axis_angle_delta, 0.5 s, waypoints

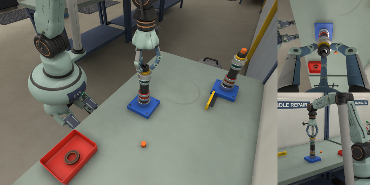R 473 24 239, 0 0 -100, 83 -56 0, 40, tips 0 -28 147, 24 14 147, -24 14 147. Base. Camera 708 -458 597, -35 64 -68, 88 48 0

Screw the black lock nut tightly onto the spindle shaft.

position: 0.0 0.0 0.0; rotation: 0.00 0.00 1.00 68.3; gripper: 4.0; thumb: 0.0 0.0 0.0; index: 0.0 0.0 0.0; middle: 0.0 0.0 0.0
base: 0.0 0.0 0.0
